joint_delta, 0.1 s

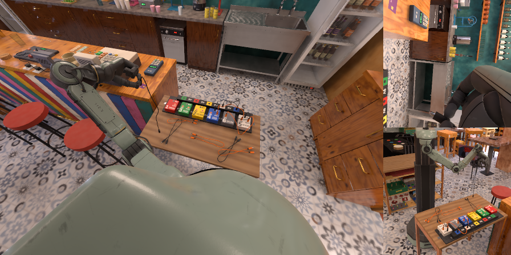R joints -85 49 93 -72 -106 -24, 351 540 437, 61 -55 -56, 71 70 9, 0, tips 23 41 129, 25 67 130, 8 54 78, -13 51 69. Torso joints 669. Base. Head 38 57. Camera 85 44 817, 44 33 -83, 61 -79 0

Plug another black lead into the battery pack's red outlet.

R524497517509500456500t500504498i501497498m500500499r500500500 B500500500 E499500
